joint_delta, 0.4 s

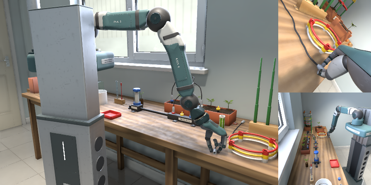R joints 88 80 84 -21 -3, 95 -583 15, -3 0 -100, 8 -100 0, 4, tips 16 32 125, 16 58 125, 7 44 73. Torso joints 793. Base. Camera -791 -603 459, 90 37 -22, 37 -93 -2

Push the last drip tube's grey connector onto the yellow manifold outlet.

R495507492482325497t498502499i500499500m500500500 B500500500
